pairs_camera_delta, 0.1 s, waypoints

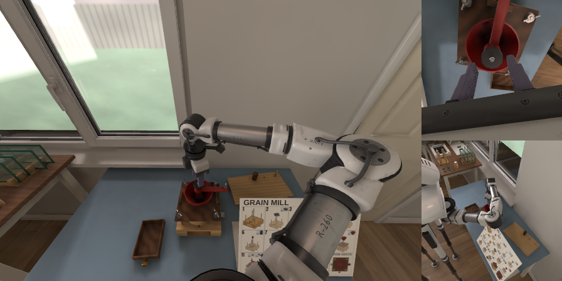R -49 141 557, 0 80 60, 43 55 -72, 46. Base. Camera 725, 0 -80 -60

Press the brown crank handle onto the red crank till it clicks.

position x=+40 y=-36 z=-2 rotation rx=-0.1 ry=+0.0 rz=+0.0 | base forward=+0 left=+0 turn_left=+0.0
